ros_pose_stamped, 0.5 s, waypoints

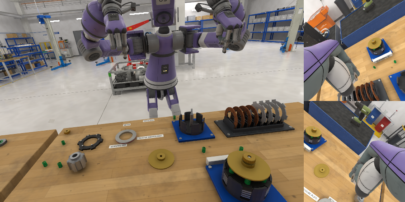R 528 -282 377, 0 0 -100, 100 0 0, 0, tips 21 44 80, 18 47 124, 6 44 74, -10 40 66. L 539 106 356, 0 -1 -100, -100 0 0, 0, tips 21 -44 80, 18 -48 125, 6 -44 75, -10 -40 66. Base. Camera 1080 -292 440, -90 15 -41, 20 97 -9
right_pose: {position: {x: 0.5282, y: -0.2820, z: 0.3774}, orientation: {x: 0.707, y: 0.707, z: 0.001, w: 0.000}}
right_gripper: {position: 0.0000}
right_thumb: {thumb_x: 0.0212, thumb_y: 0.0438, thumb_z: 0.0803}
right_index: {index_x: 0.0177, index_y: 0.0465, index_z: 0.1241}
right_middle: {middle_x: 0.0059, middle_y: 0.0438, middle_z: 0.0743}
right_ring: {ring_x: -0.0097, ring_y: 0.0400, ring_z: 0.0664}
left_pose: {position: {x: 0.5386, y: 0.1059, z: 0.3562}, orientation: {x: 0.707, y: -0.707, z: 0.002, w: 0.002}}
left_gripper: {position: 0.0000}
left_thumb: {thumb_x: 0.0212, thumb_y: -0.0439, thumb_z: 0.0803}
left_index: {index_x: 0.0176, index_y: -0.0476, index_z: 0.1245}
left_middle: {middle_x: 0.0060, middle_y: -0.0438, middle_z: 0.0746}
left_ring: {ring_x: -0.0101, ring_y: -0.0404, ring_z: 0.0665}
base: {forward: 0.0000, left: 0.0000, turn_left: 0.000}

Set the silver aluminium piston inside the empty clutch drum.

right_pose: {position: {x: 0.5288, y: -0.2817, z: 0.3777}, orientation: {x: 0.707, y: 0.708, z: 0.001, w: 0.000}}
right_thumb: {thumb_x: 0.0215, thumb_y: 0.0444, thumb_z: 0.0804}
right_index: {index_x: 0.0175, index_y: 0.0479, index_z: 0.1250}
right_middle: {middle_x: 0.0059, middle_y: 0.0437, middle_z: 0.0747}
right_ring: {ring_x: -0.0097, ring_y: 0.0400, ring_z: 0.0663}
left_pose: {position: {x: 0.5394, y: 0.1056, z: 0.3567}, orientation: {x: 0.707, y: -0.707, z: 0.002, w: 0.001}}
left_thumb: {thumb_x: 0.0212, thumb_y: -0.0444, thumb_z: 0.0802}
left_index: {index_x: 0.0175, index_y: -0.0481, index_z: 0.1248}
left_middle: {middle_x: 0.0059, middle_y: -0.0434, middle_z: 0.0751}
left_ring: {ring_x: -0.0101, ring_y: -0.0404, ring_z: 0.0664}
base: {forward: -0.0086, left: -0.0704, turn_left: -0.053}
